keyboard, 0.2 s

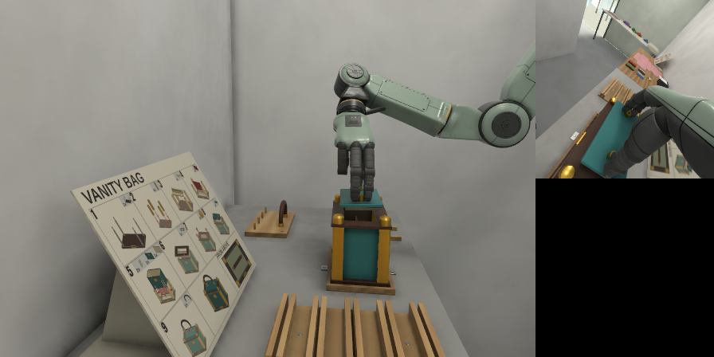R 198 182 873, 0 100 -1, -16 -1 -99, 102, tips 19 -6 149, 32 114 150, 6 117 150, -14 51 67. Base. Camera 373, 0 18 98, 100 1 0

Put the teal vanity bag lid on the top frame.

> d1 f10 w1 j1 x15
